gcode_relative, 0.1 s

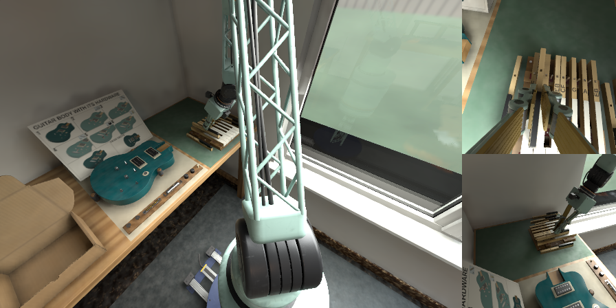R 637 -446 951, 53 -2 -85, -2 -100 1, 9. Base. Camera 28 145 1577, 42 -56 -72, -80 -60 0

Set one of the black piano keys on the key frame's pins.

G91 G1 X-0.5 Y-0.1 Z-2.2 A0.0 B0.0 C0.0 S0.0
